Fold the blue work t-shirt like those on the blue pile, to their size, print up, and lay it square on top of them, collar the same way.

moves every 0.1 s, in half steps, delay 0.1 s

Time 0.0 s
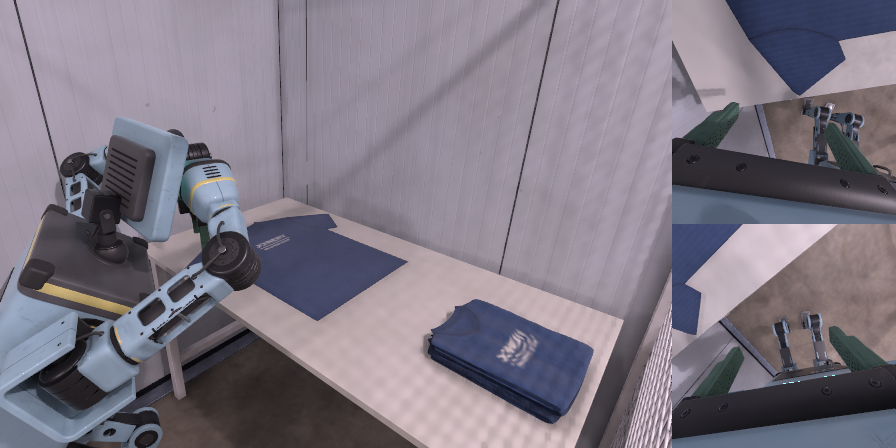C523 R416617491500600501544501410110e452599432 L371628579501600500544499410110e299599575

hold
R500496500 L500496500
R500488500e497488499 L500488500e499486498
R497474499e495476498 L499476498e496472497
R497464499e494464496 L497464499e495460496
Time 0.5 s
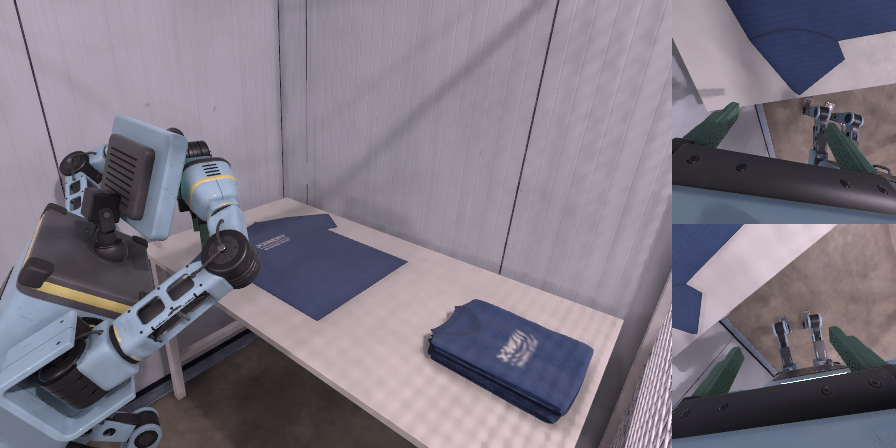C523 R416615491500600501544501410110e451598432 L372626579501600500544499410110e299598575

R497456499e491456496 L497454499e496452493
R500446500e489452497 L500446500e499446489
R500450500e489456497 L500450500e498450492
R500458500e492458497 L500456500502500499500e497456495
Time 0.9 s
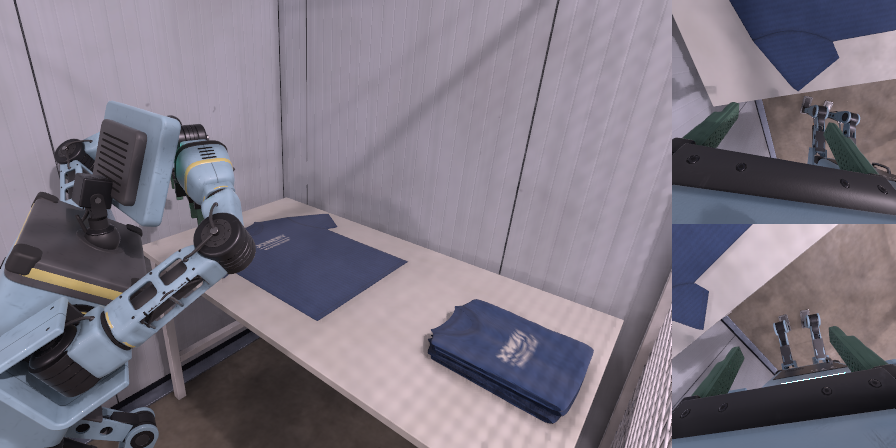C523 R416605491500600501544501410110e449589431 L371616579501600500544499410110e298588573

R500460500501500497500e494460496 L500460500e497456495
R500462500e495460496 L500462500e498456496
R500456500e493456495 L500458500e498454496
R502454499e493454495 L501454502e499452494
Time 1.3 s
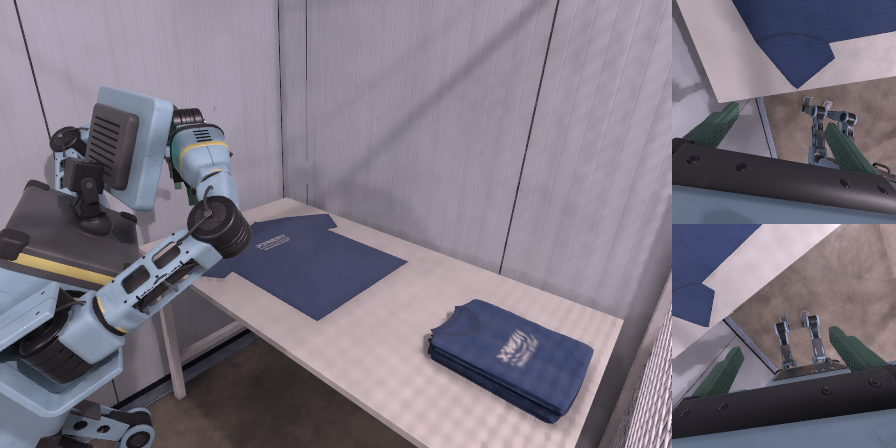C523 R416596491501600501544501410110e448580431 L371607579501600500544500410110e298578572

R500458500e494458496 L500458500e497454495
R500462500e494460496 L500460500e498456496
R500460500e494458496 L500460500e498456496
R500456500e494458496 L500456500e497454495
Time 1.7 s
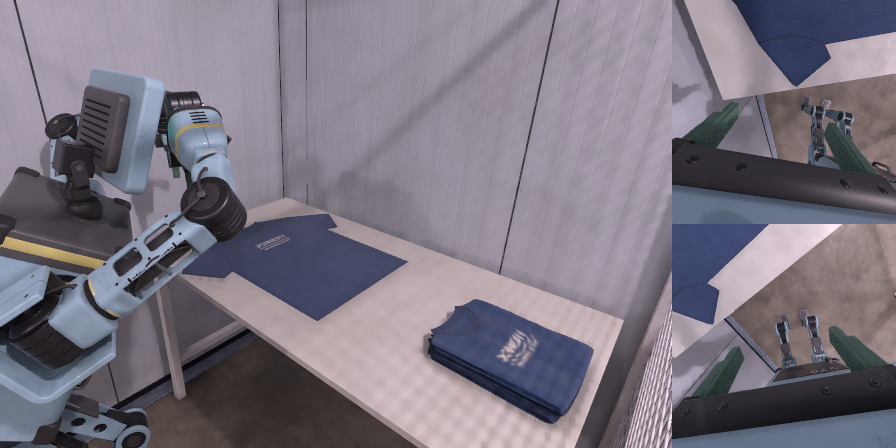C523 R416586491501600501544501410110e446568429 L371596579501600500544500410110e298566571

R500458500e494458496 L500458500499500498500e497454495
R500458500e492458497 L500458500e497452495
R500460500e494460496 L500462500e498452496
R500462500e494460496 L502462499e498450496
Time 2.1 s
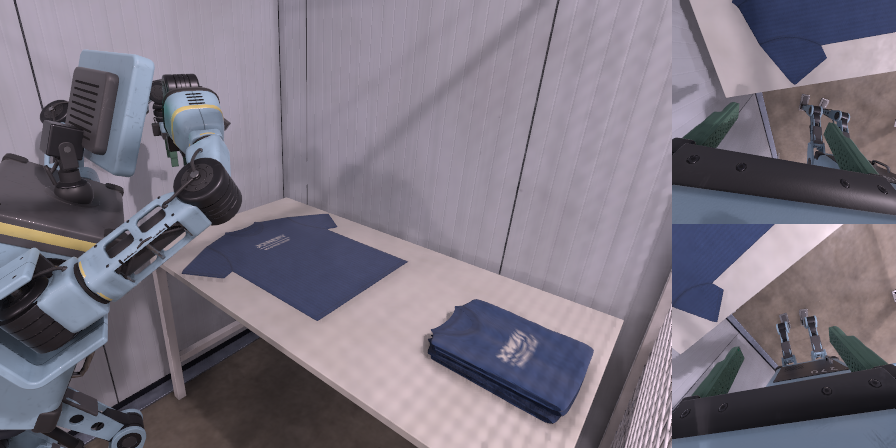C523 R416577491501600501544501410110e445561429 L371588579502600500544499410110e297558570

R502470499e495462494 L502470499501500502500e499452498
R503482501499500503500e499474494 L503480501e500462500
R504496503 L503494501
L501502502498500501500
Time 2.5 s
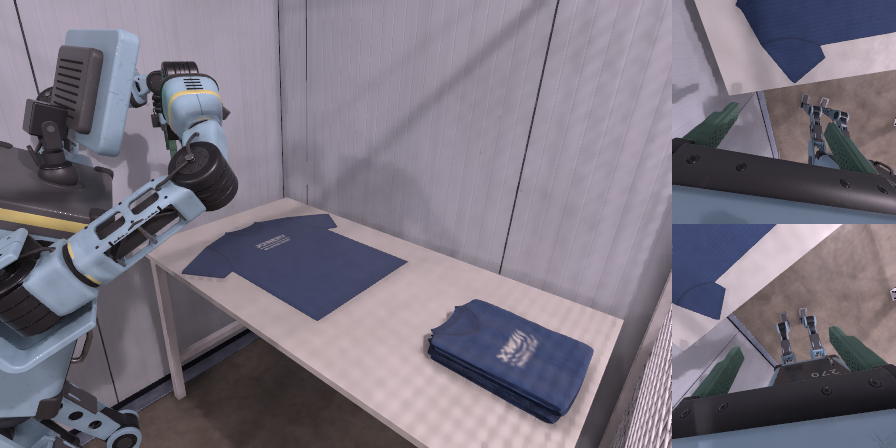C523 R416572491500600501544501410110e444554428 L371583579501600500544500410110e297548569

hold
hold
hold
hold
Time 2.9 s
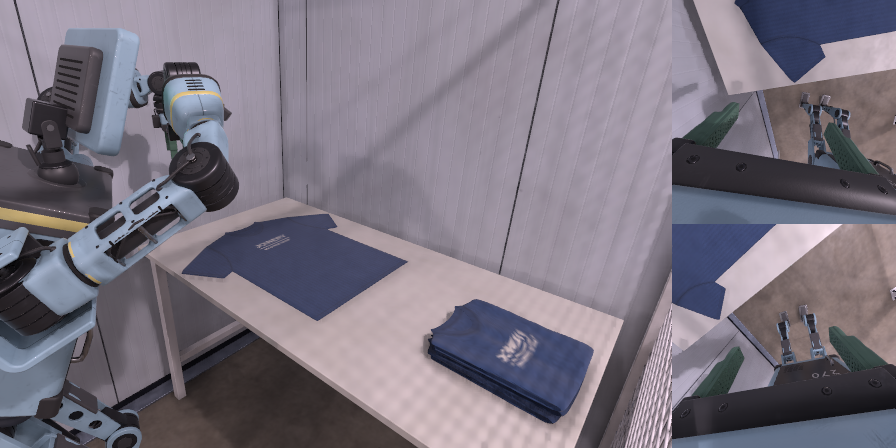C523 R416572491499600501544501410110e444554428 L371583579501600499544499410110e298548570

B505499504
B515496513
B528493525
B541491535
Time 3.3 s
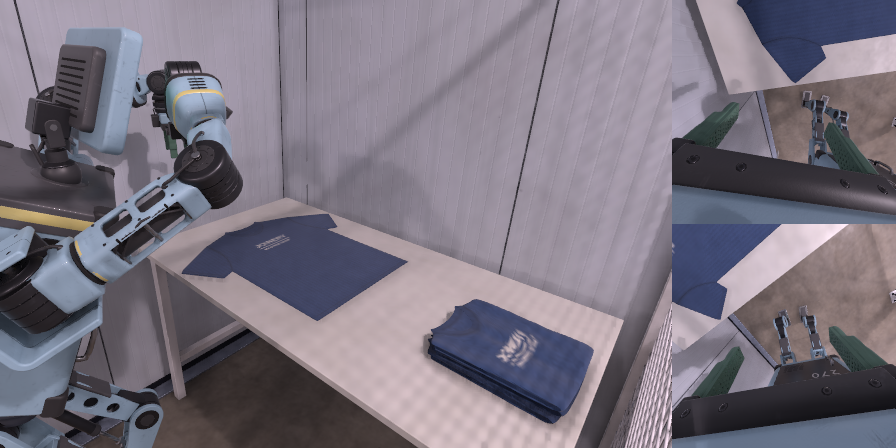C523 R418572494500600501546501411110e447554430 L371583581501600500547499411110e298548569

B551489543
B557488549
B561487553
B563487554
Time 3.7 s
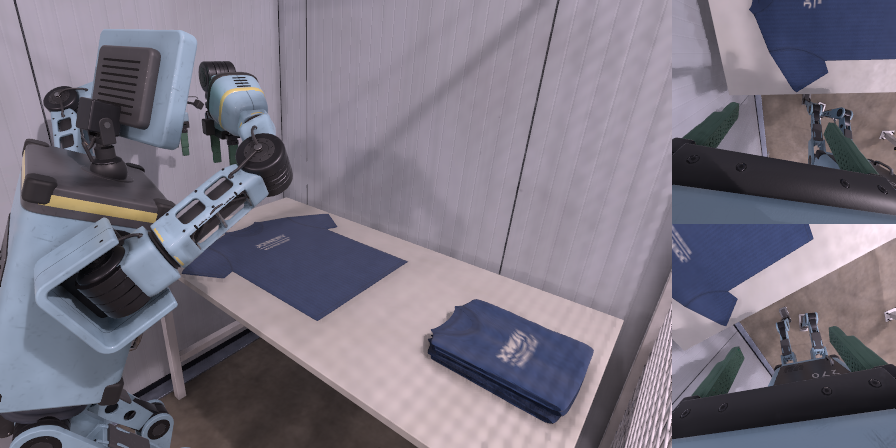C523 R434572510499600501557501418110e467554449 L375583590501600500558499418110e303548569

B561488553
L501500502 B557489549
B550489543
B540491535
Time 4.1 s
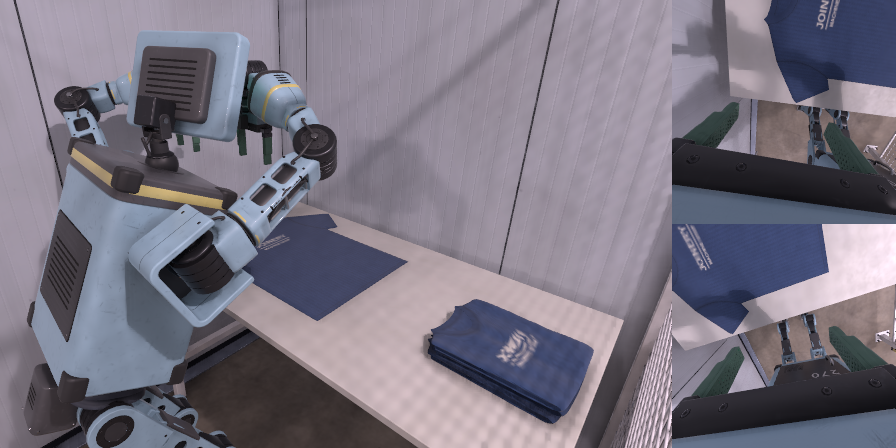C523 R449573534499600500570501429110e495554482 L378583603501600500571499429110e311548569

B528494526
B516496515
hold
hold
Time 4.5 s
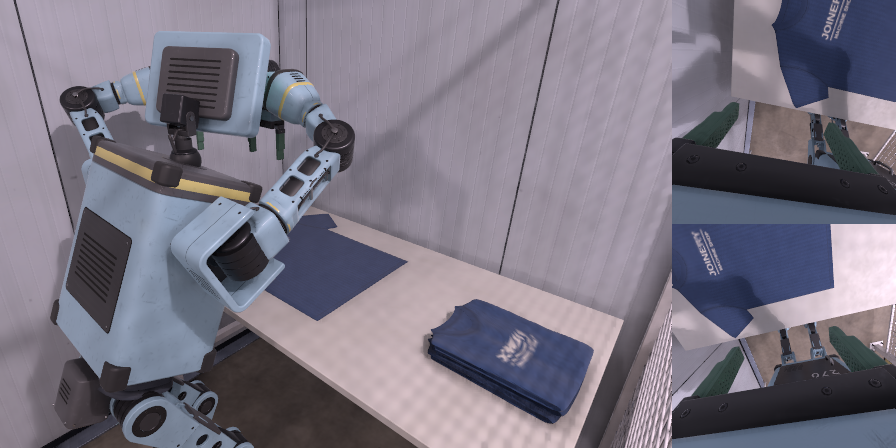C523 R452573541499600500574501433110e501554492 L378583606501600500574499433110e312548570

hold
hold
hold
R519502488e515490481 L503508505500508500500 B500500500
